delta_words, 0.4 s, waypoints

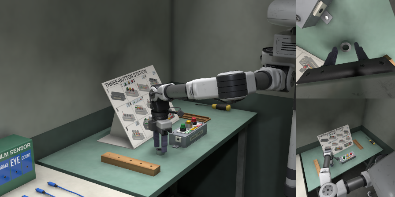R 40 644 1536, 1 100 0, 44 0 -90, 53. Camera 675, 0 28 96, 100 1 0

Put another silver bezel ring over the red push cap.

R down 10 tipaway 0
